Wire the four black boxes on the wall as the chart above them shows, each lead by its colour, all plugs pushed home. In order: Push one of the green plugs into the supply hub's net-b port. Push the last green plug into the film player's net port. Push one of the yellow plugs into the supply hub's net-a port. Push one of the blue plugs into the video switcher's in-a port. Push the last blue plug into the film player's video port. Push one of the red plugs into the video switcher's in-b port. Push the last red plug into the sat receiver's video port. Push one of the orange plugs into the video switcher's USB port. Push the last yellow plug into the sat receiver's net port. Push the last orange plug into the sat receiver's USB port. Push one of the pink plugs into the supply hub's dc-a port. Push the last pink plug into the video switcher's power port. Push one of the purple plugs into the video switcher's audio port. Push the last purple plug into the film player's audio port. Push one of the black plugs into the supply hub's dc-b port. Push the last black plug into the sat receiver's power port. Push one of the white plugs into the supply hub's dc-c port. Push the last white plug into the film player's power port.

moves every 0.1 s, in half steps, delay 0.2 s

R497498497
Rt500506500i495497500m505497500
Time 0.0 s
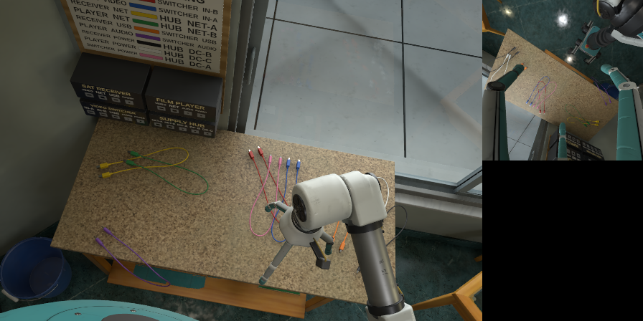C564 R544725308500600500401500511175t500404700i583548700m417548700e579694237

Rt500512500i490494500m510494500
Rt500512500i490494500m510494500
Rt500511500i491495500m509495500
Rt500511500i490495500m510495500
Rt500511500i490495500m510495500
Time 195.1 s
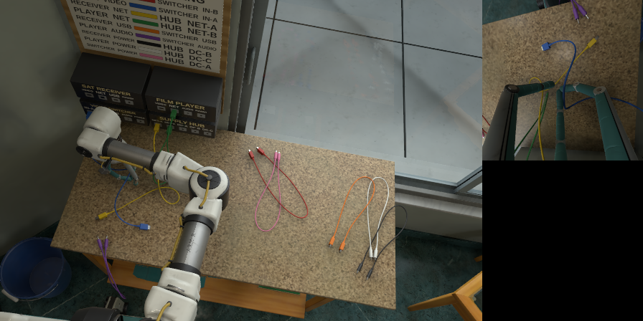C564 R432820389512598487433518572012t500474699i504497694m497495693e498736344

R476534527
R480526522
R484520515
R490510508
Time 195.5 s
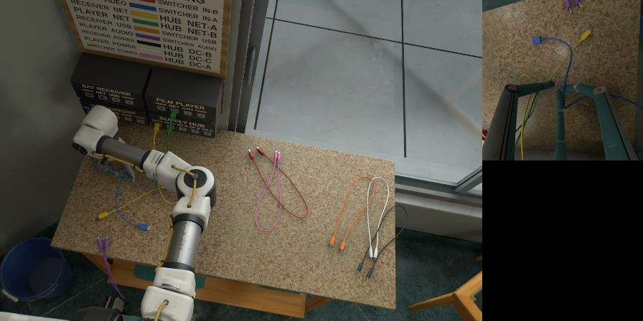C564 R428827394512598487433518572012t500474699i504498694m497495693e490739346

hold
hold
hold
R499498499t500503500i516514506m483516507
Rt500500501i519516506m480517507
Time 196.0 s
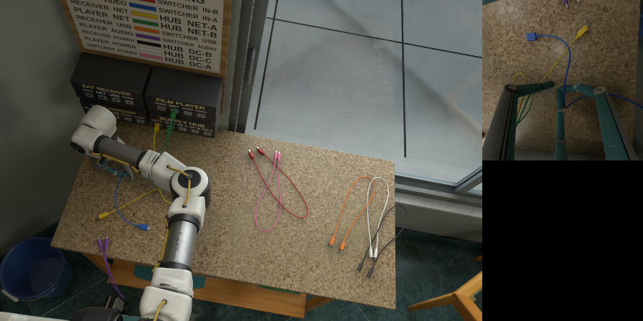C564 R427829396512598487433517572012t500474699i504498694m497495693e487741346

Rt500499500m481516506
Ri508505501
R499496499
hold
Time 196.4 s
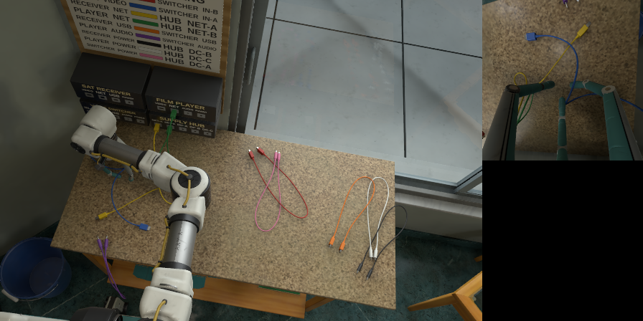C564 R427829396512599487433517572038t500474700i522513700m478512700e487741346

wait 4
R497496497
R497492497
R499484499
R499474499
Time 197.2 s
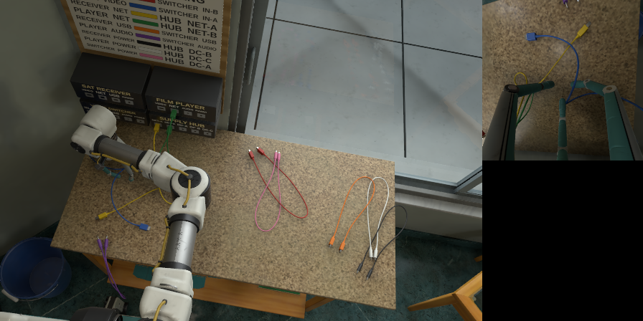C564 R427829396512599487433517572040t500473699i522513700m477513700e487741346

R499460499
R498446496
R498436493
R499430489
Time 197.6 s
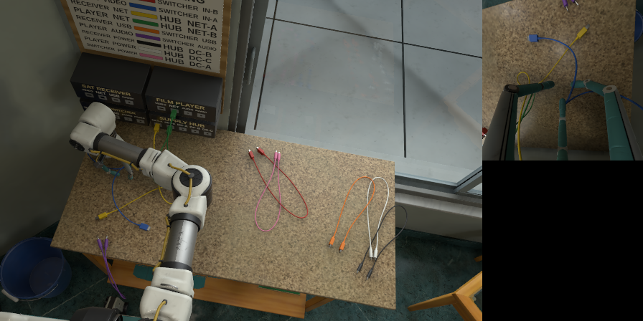C564 R427824396512599488433517572040t500473699i523513700m477513700e488739346

R500428479e519462503
R504428469e530458500
R505428459e535462497
R505432456
